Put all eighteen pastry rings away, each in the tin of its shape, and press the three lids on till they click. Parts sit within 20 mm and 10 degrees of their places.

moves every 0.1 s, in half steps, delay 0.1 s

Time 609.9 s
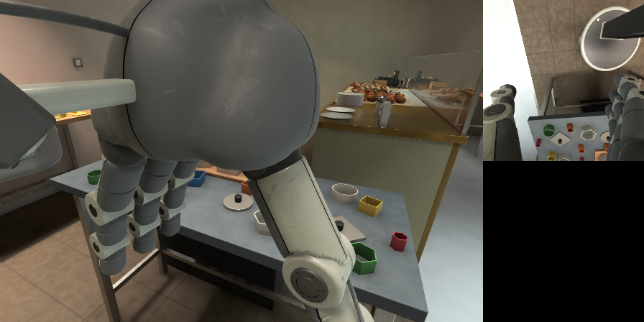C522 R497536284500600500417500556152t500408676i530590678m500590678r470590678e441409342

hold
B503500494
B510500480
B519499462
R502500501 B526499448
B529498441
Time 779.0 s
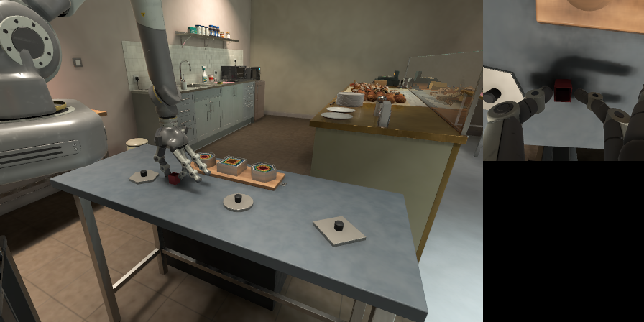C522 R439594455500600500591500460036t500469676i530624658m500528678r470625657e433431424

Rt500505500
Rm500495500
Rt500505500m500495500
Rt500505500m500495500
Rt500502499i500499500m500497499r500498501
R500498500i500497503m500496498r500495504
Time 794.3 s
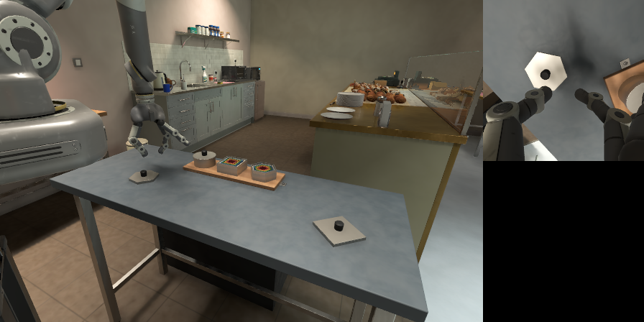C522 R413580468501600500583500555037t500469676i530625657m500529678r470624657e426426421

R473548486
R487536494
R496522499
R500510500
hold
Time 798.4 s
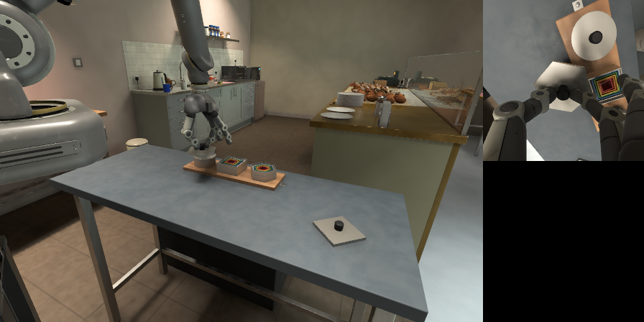C522 R471568463499600500578501563018t500477676i530594676m500519678r470598675e459424400

R609500497
R611502497501496498500
R609506497
R609510499500496500500
R607516498
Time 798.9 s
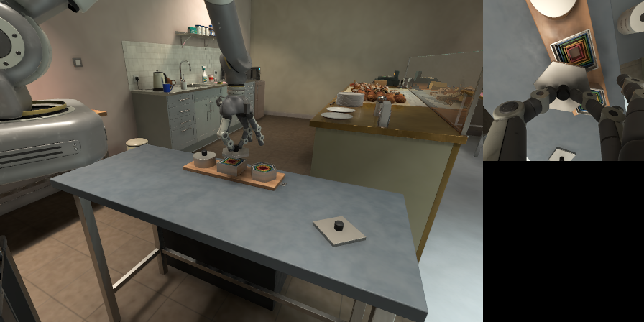C522 R501570462499600500575501566018t500477676i530594676m500519678r470598675e472433397

R601522498501498498500
R580532496501498498500
R557538498501498498500
R532534499501498498500
R512522501
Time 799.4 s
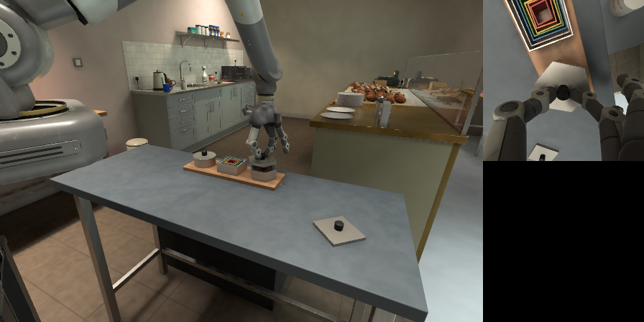C522 R521578462499600500574501567018t500478676i530594676m500519678r470598675e482446398

R502510501
hold
hold
hold
hold
R500504500
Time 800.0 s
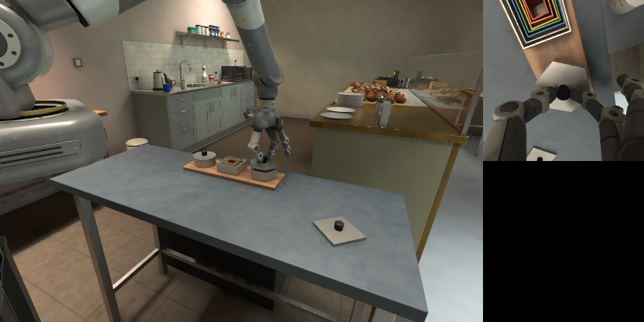C522 R521580462500600500574500567018t500478676i530594676m500519678r470598675e482446398

R498510501499498502500
R498514501
R500514500499500502500
R501512498
R501508498
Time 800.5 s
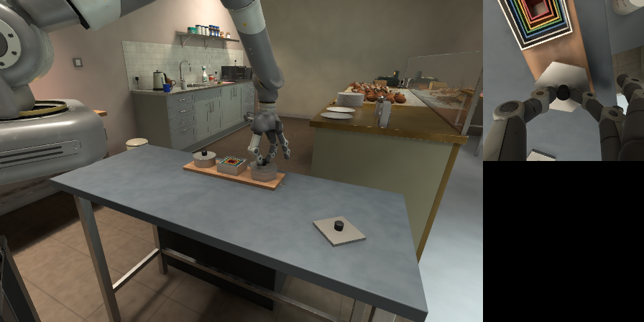C522 R521583462498600499573502568018t500478676i530594676m500519678r470598675e483449399

R500502500
hold
hold
hold
R500508500
R500516500
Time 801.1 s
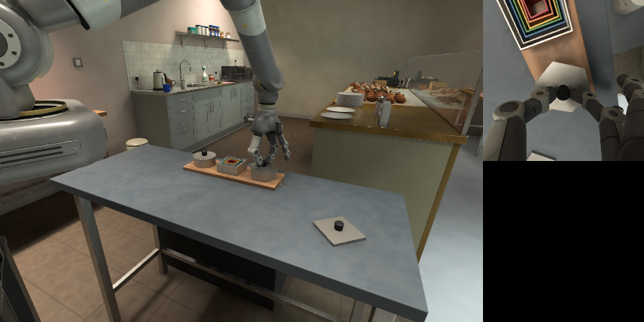C522 R521584462498600500574502568018t500478676i530594676m500519678r470598675e483450399

R500522500
R500528500
R500532500
R500536500
hold
